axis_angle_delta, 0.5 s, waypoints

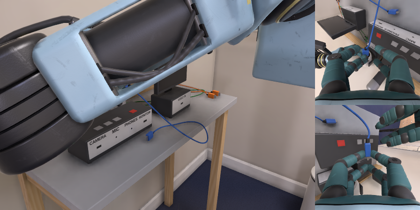R 525 31 175, -14 69 -71, -1 71 70, 5, tips 19 -10 129, 19 11 131, -19 5 130, -19 -4 129. L 462 67 195, 41 -65 -64, 1 71 -71, 31, tips 19 23 131, 19 -23 131, -19 -23 131, -19 23 131. Base. Camera -16 545 417, 56 -73 -40, -79 -61 0

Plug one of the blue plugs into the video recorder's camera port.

right position: 0.1 0.2 -0.1; rotation: 0.45 0.62 -0.65 1.2; gripper: 0.0; thumb: 0.0 1.0 -0.4; index: 0.0 -2.0 -1.0; middle: 0.0 -1.6 -0.9; ring: 0.0 1.6 -0.9
left position: -0.5 -0.5 0.0; rotation: -0.57 0.47 -0.67 0.4; gripper: 3.1; thumb: 0.0 -0.1 0.0; index: 0.0 0.0 0.0; middle: 0.0 0.0 0.0; ring: 0.0 0.0 0.0
base: 0.0 0.0 0.0
